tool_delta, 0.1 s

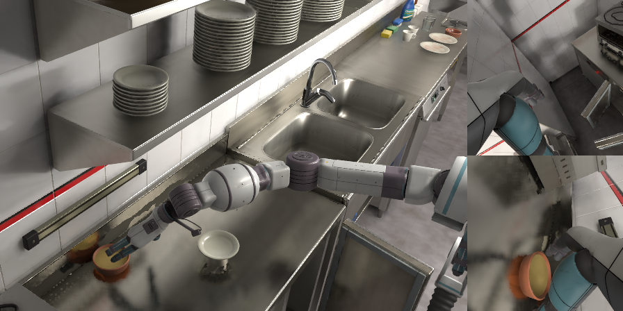R -213 1182 1208, -42 82 38, -70 -2 -72, 119, tips 21 -15 151, 30 129 153, 6 132 154. L 475 576 660, 9 99 15, 53 -17 83, 119, tips 21 14 152, 30 -130 154, 6 -130 154. Camera 1262, 5 55 83, 100 -9 0

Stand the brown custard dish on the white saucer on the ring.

R497518505499499500500t500492496i500509496m500508496 L500500500
